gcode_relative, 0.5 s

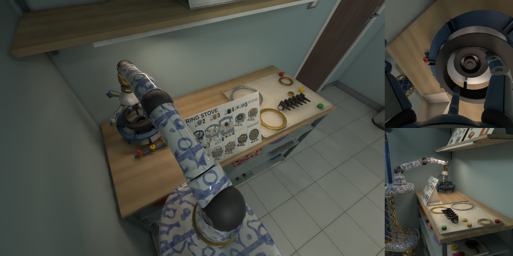R 660 145 960, -17 25 -95, 49 -81 -30, 142, tips 0 -109 127, 57 57 146, -55 57 146. Base. Camera 9 117 1600, 55 -28 -79, -46 -89 0

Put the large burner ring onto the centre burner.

G91 G1 X2.0 Y-0.7 Z-7.5 A-0.8 B-0.6 C0.0 S142.1
M100 (index) 0.0 0.0 -1.0
